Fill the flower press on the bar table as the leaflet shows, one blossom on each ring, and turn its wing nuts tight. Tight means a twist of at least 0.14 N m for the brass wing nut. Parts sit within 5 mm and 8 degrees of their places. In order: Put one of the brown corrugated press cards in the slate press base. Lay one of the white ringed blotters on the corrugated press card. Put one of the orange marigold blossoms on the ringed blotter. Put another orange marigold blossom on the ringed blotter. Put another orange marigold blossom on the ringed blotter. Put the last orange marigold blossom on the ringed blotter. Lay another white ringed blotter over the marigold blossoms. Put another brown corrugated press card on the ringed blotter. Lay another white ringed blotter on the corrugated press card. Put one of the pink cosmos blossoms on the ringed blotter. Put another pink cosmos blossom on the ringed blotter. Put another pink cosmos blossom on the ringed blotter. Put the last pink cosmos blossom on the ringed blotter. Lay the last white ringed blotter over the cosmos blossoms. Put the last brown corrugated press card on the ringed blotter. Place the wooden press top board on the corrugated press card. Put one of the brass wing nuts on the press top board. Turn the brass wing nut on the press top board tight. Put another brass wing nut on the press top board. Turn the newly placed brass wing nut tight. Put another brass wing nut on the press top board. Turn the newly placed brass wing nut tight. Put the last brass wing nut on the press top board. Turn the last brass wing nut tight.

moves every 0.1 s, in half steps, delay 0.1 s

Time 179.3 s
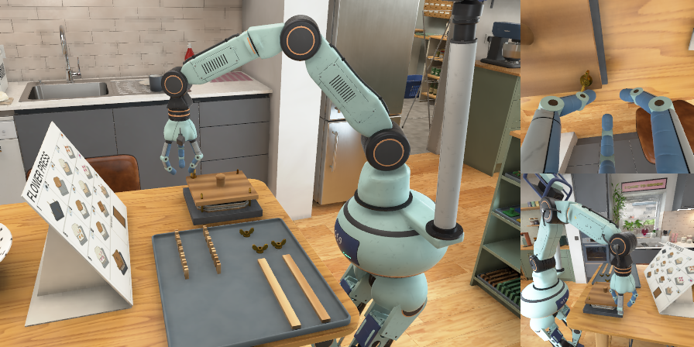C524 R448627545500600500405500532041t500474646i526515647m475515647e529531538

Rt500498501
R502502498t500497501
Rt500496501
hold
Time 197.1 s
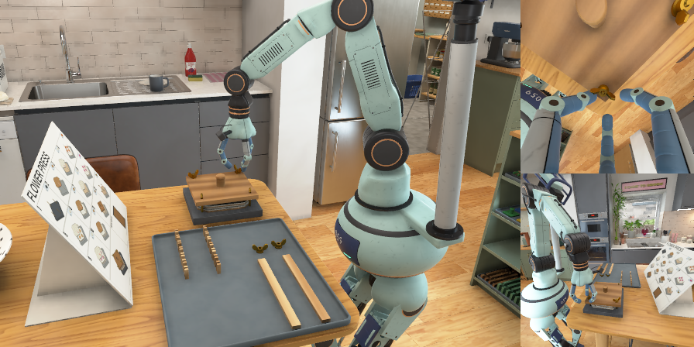C524 R486627551500600500453500588041t500473646i526515647m474515647e557515538

R454500503t500496501
R461500523
R478500538
R501502545t500503500
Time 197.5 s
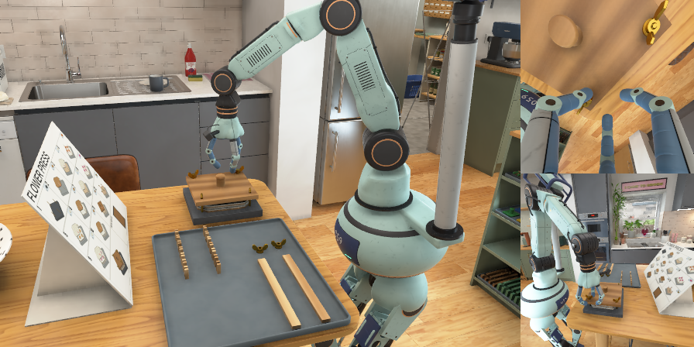C524 R478627553500600500454500589046t500467647i526515647m474515647e551517538

R523500537t500504499
R536500526t500505499
R528500512t500504499
hold
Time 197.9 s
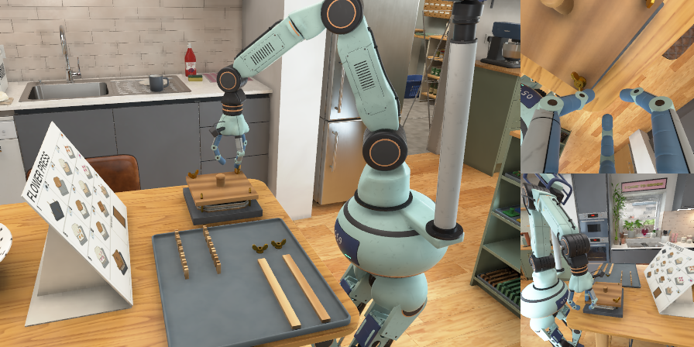C524 R483627560500600500454500589042t500472646i526515647m474515647e553516540

hold
Rt500499500
R502500498
R517500489t500498500
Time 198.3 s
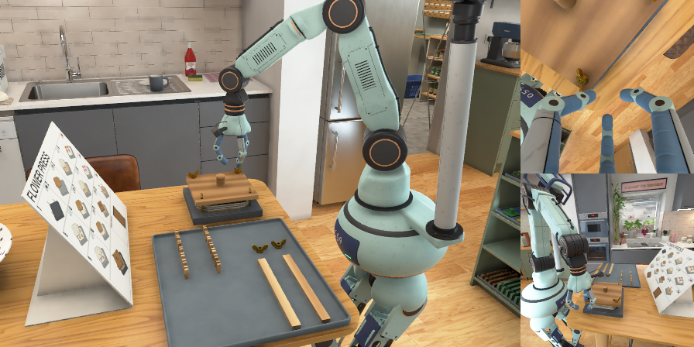C524 R483627560500600500454500589042t500473646i526515647m474515647e553516540

R530500475
R524500462500502500500t500496501
R505502456
R479502461t500495501
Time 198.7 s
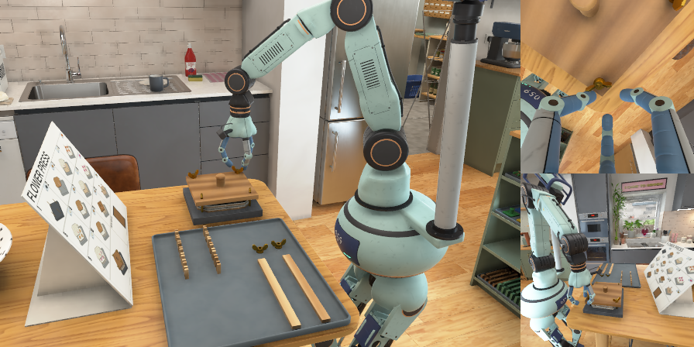C524 R488627554500600500454500589042t500473646i526515647m474515647e557515538

R465502472500494500500t500496501
R473500482500466500500
R490500490498440500500i496498500m505497499
R501500494498448500500t500501500m505497500
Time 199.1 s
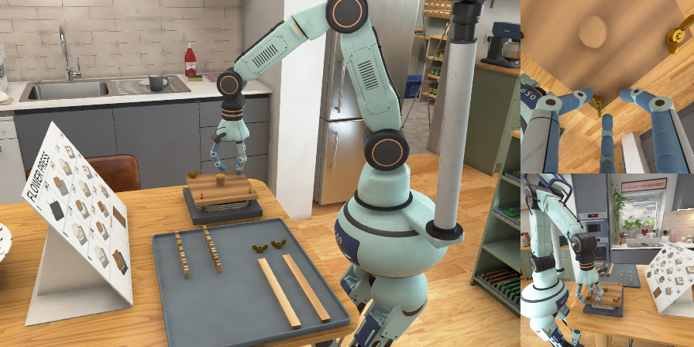C524 R482627548500600500434500575044t500468647i525515647m475515647e554516537

R505500495500470500500i496498500
R505500495500486500500i496497500m504498500
R505500497t500508498i492495497m508495497
R505500497t500506500i498499500m502499500
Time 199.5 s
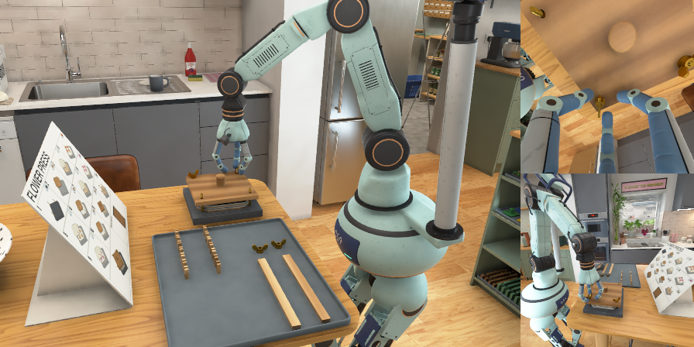C524 R483627547500600500424500565034t500470647i520511646m481511646e555516537

R505500497t500505500i498499500m502499500
Rt500503500
Rt500505500
Rt500505499i495497498m506496498
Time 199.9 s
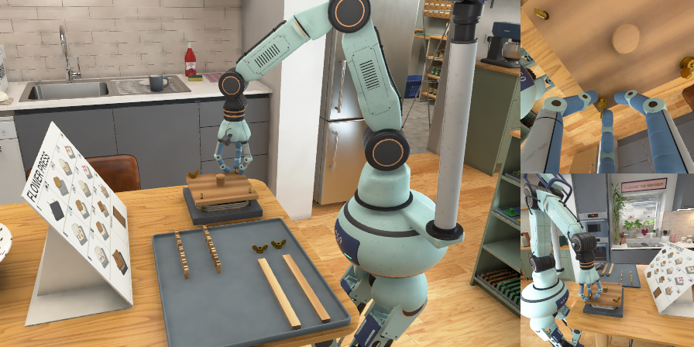C524 R484627547500600500424500565028t500476646i518510646m483510646e555515537

Rt500510496i487492494m514492493
Rt500515492i479488488m520488488
R500500500500508500500t500499501i504502502m495502502
R497500504500544500500t500496503i510506505m491504504
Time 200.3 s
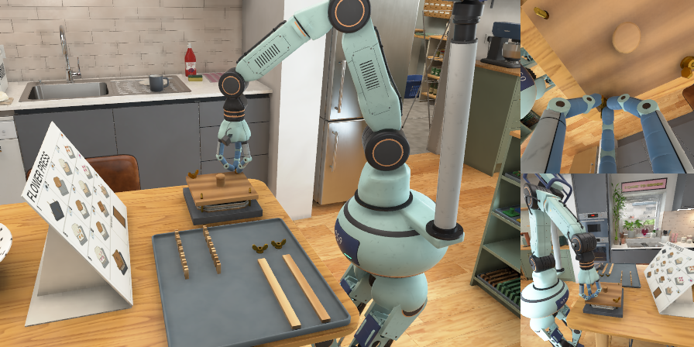C524 R484627547500600500426500567005t500484644i504502639m491507643e555515537

R497500505500582500500t500495504m489504504
R500500508500600500500t500497502m491503503
R502500509502606500500t500499501m493501502
R504500509502604500500
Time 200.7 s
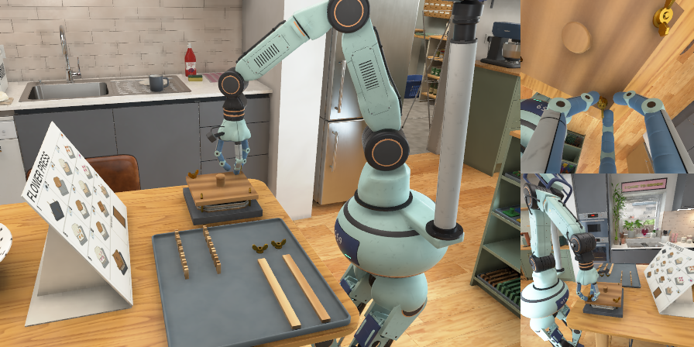C524 R484627549500600500486500599026t500478648i517510646m482512647e555515537

R505500507500602500500
R505500505500580500500t500502499
R504500503500558500500m496497500
R504500503500544500500t500504498
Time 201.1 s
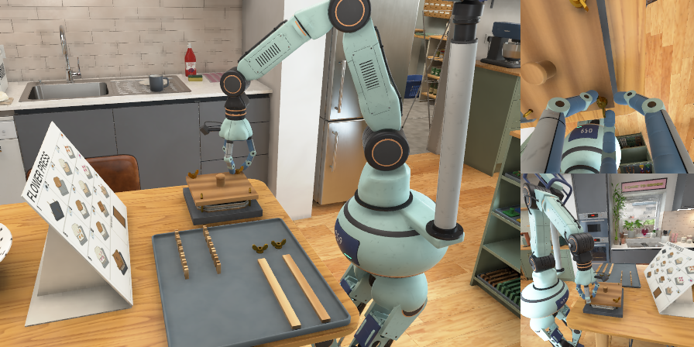C524 R485627550500600500546500589028t500476648i517510646m484515647e556515537

R502500502500536500500t500505498
R500500502502522500500t500507498m494495501
Rt500508497
Rt500509497
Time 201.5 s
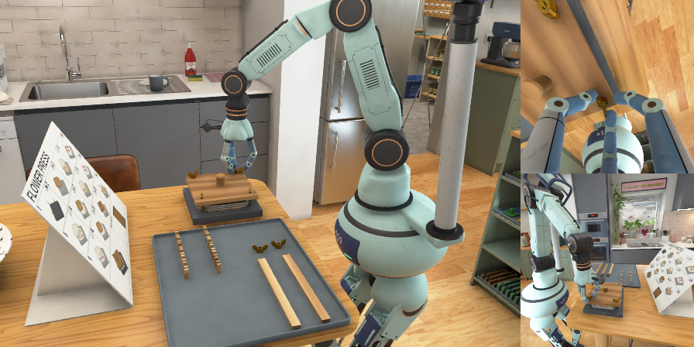C524 R485627550500600500560500580028t500475648i517510646m485516646e556515537

Rt500510496m493493501
R498500502500500500500t500510496m491490500
R498500502500488500500t500511496m491489501
R498496502500476500500t500512496
R496478499500472500500t500512496
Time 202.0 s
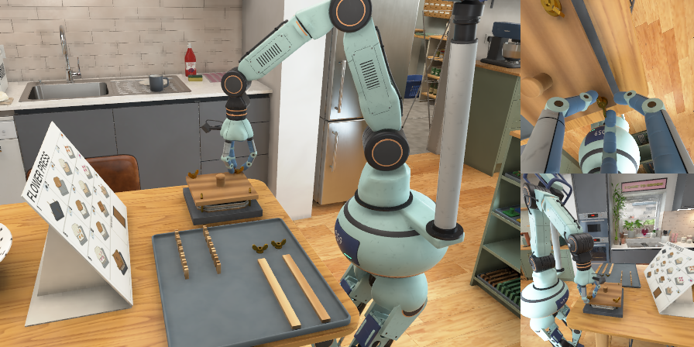C524 R485627550500600500552500585027t500476648i517510646m484514647e556515537

R498460489500474500500t500512495m492489499
R511458449500478500500t500512495m493488498
R524468405500480500500t500502499m495488498
R531484380500460500500t500494503m504503500
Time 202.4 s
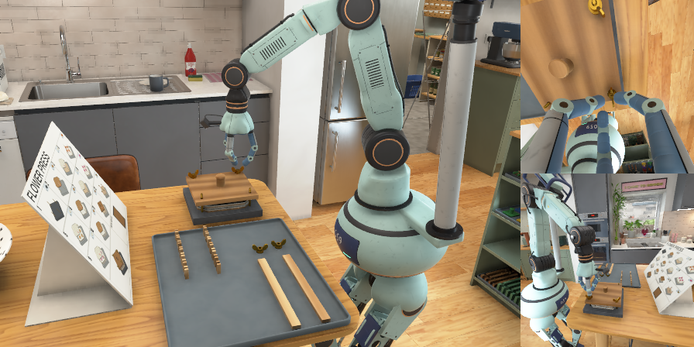C524 R487619539499600501536500593021t500488643i517510646m476502646e563513534

R532496374498436498500t500492503m506506500
R531502372498426498500m506507500
R533504370498424498500t500497501
R534508366498420498500m502502500
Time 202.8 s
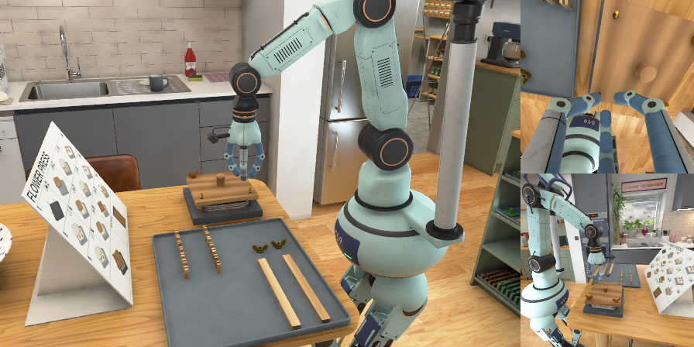C524 R493619515500600501492499600024t500481646i517510646m481509646e566512531

R533516370496418499500
R532532374496418499500
R529546379496420497500
R527556391498426498500
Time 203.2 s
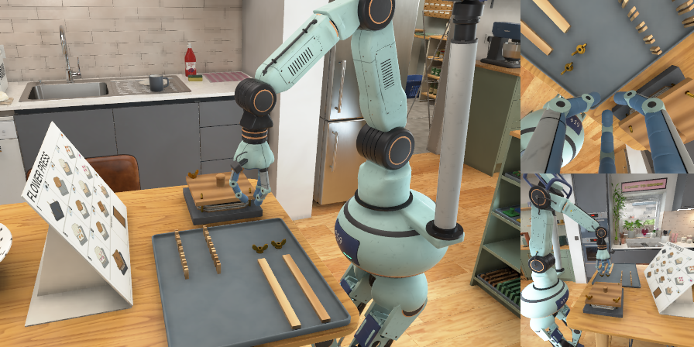C524 R500624487500600501436499577024t500480646i517510646m482510646e563513525

R523558411498436500500
R518550434496452499500
R511538455496464499500
R507520477498480500500
